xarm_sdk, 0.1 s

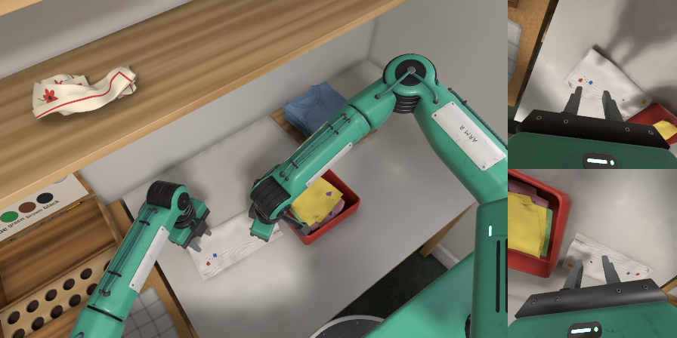R 495 82 87, 16 1 -99, -57 82 -9, 37. L 562 239 87, -12 -13 -98, 48 -88 5, 40. Base. Camera 134 279 938, 52 -26 -81, -53 -84 -7
right.set_servo_cartesian([495.4, 81.9, 86.9, -175.0, 8.1, -144.4])
right.set_gripper_position(286)
left.set_servo_cartesian([561.8, 239.1, 86.8, 176.8, 9.5, 28.1])
left.set_gripper_position(306)
base.move(0.0, 0.0, 0.0)

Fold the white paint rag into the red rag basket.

right.set_servo_cartesian([495.8, 92.9, 87.4, -177.0, 8.8, -152.7])
left.set_servo_cartesian([577.6, 227.5, 86.9, 178.1, 10.0, 24.2])
